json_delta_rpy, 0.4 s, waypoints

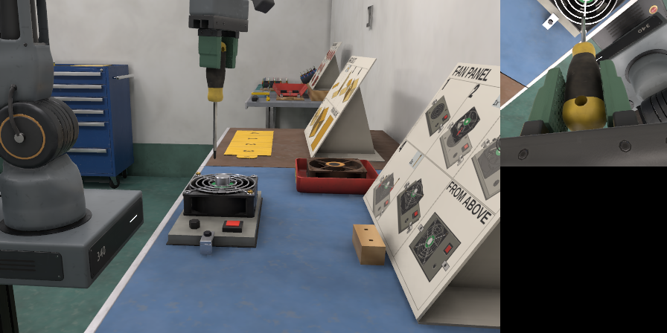R 380 28 267, -5 0 -100, -49 -87 3, 31. Base. Camera 503 -768 288, -8 97 -25, 100 9 1

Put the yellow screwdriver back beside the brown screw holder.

{"arm": {"position": {"x": 34.4, "y": -20.5, "z": 0.7}, "rotation": {"roll": 1.6, "pitch": 2.4, "yaw": 27.0}, "grip": 0.23}}
